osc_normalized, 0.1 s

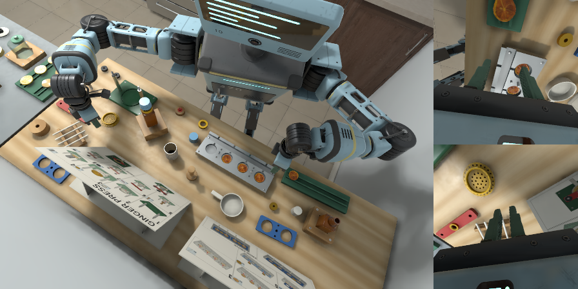R 373 -527 103, 0 0 -100, 65 76 0, 15. L 385 178 95, 0 0 -100, 95 -30 0, 54. Base. Camera 752 -49 888, -45 -1 -89, -19 98 8

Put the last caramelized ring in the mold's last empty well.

[0.000, 0.000, 0.000, 0.000, 0.000, 0.000, 0.73, 0.004, 0.143, -0.022, -0.003, 0.000, 0.005, 0.02, 0.000, 0.000, 0.000]
